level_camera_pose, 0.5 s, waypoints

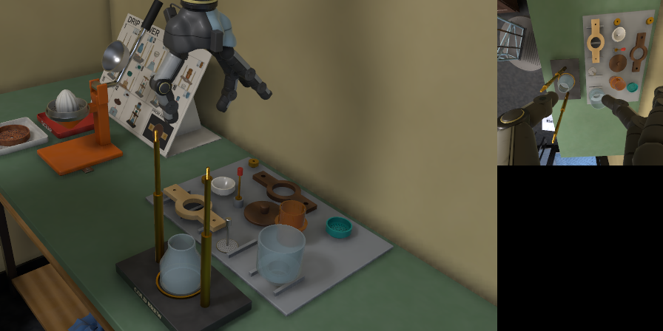R -66 425 911, 0 100 0, 83 0 56, 79, tips 0 -52 176, 30 125 157, 0 50 178, -30 124 157. Base. Camera 771, 3 51 86, 100 -6 0
R484606478500600500583500556079t500500500i500500500m500500500r500500500 B500500500

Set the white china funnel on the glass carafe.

R491621519500600500536500593080r500501499
